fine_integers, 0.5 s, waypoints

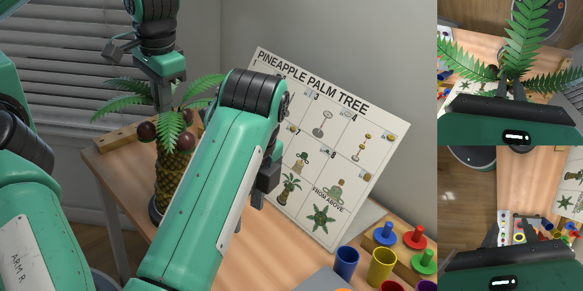R 327 -522 242, 0 0 -100, 98 18 0, 51. L 358 -256 297, 0 0 -100, 7 100 0, 14. Camera -1 -835 727, 52 60 -61, 76 -65 0
32717,-52182,24185,-20163,-24064,9,5143,35794,-25551,29722,1021,31363,-5,1414

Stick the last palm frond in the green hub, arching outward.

32731,-52178,24184,-20171,-24073,11,5143,36186,-25492,31431,1037,31364,6,1411
